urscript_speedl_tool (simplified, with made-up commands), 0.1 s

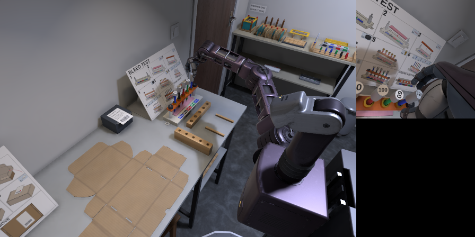R 86 612 1006, -2 100 1, -44 -2 90, 44, tips 12 11 104, 20 68 105, 5 68 105, -8 34 55, -18 33 50. Base. Camera 843, 2 69 73, 100 -3 0

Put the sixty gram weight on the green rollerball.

speedl(in_tool([-0.028, -0.049, -0.121, 0.00, 0.00, 0.00]), a=5)
rq_move(110)
set_thumb([0.000, 0.000, 0.000])
set_index([0.000, 0.000, 0.000])
set_middle([0.000, 0.000, 0.000])
set_ring([0.000, 0.000, 0.000])
set_little([0.000, 0.000, 0.000])
set_base([0.000, 0.000, 0.00])
